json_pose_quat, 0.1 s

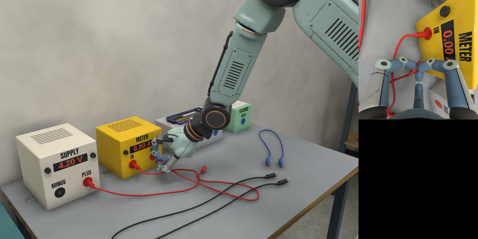R 586 95 43, 62 28 -73, 68 -65 34, 7, tips 0 -13 133, 6 4 129, -11 8 133. Base. Camera -104 636 514, 69 -62 -36, -67 -74 0
{"arm": {"position": [0.586, 0.095, 0.043], "rotation": [0.018, 0.831, 0.419, 0.366], "gripper": 0.007, "thumb": [0.000, -0.013, 0.133], "index": [0.006, 0.004, 0.129], "middle": [-0.011, 0.008, 0.133]}, "base": [0.000, 0.000, 0.000]}

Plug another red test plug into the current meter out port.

{"arm": {"position": [0.590, 0.098, 0.044], "rotation": [0.033, 0.840, 0.388, 0.376], "gripper": 0.000, "thumb": [0.000, -0.008, 0.130], "index": [0.006, 0.003, 0.130], "middle": [-0.005, 0.003, 0.129]}}
